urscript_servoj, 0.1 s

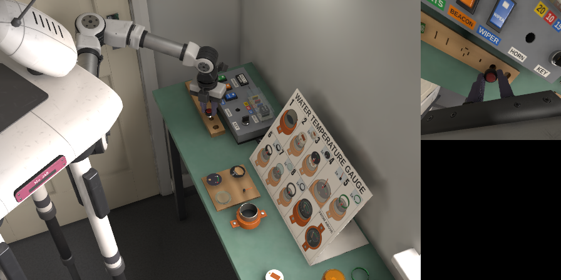R joints -49 104 100 114 81 75 -79, 685 -57 63, 0 -1 -100, 27 -96 1, 26. Torso joints 612. Base. Camera -347 -982 1514, 49 44 -76, 64 -77 -3
servoj([-0.8516, 1.8106, 1.7449, 1.9962, 1.4125, 1.3112, -1.3754])
rq_move(194)
set_torso([0.612])
set_base([0.000, 0.000, 0.0000])

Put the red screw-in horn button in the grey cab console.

servoj([-0.8566, 1.8157, 1.7386, 1.9996, 1.4055, 1.3157, -1.3740])
rq_move(255)
set_base([0.000, 0.000, 0.0002])
